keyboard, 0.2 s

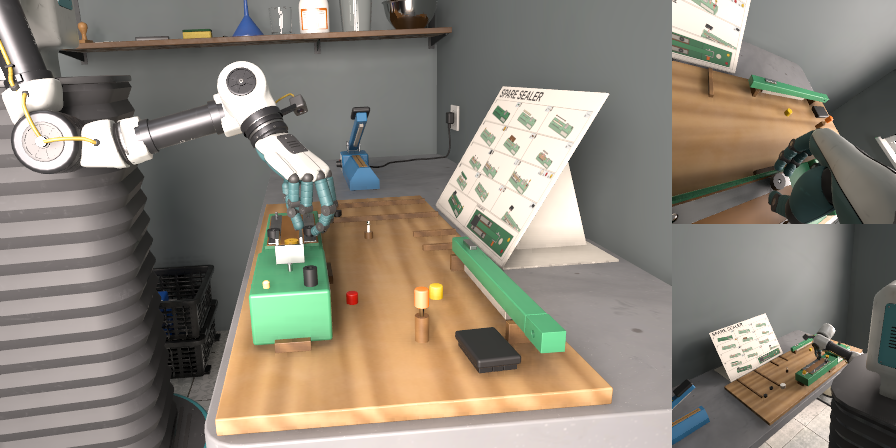R -51 220 799, -1 100 0, 79 1 -62, 25, tips 15 27 124, 24 66 125, 6 67 125, -10 41 62, -21 39 56. Base. Camera 315, -1 27 96, 100 5 0

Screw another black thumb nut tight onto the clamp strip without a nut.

> f1 q24 x1 ring 0 -1 2 little 0 0 1
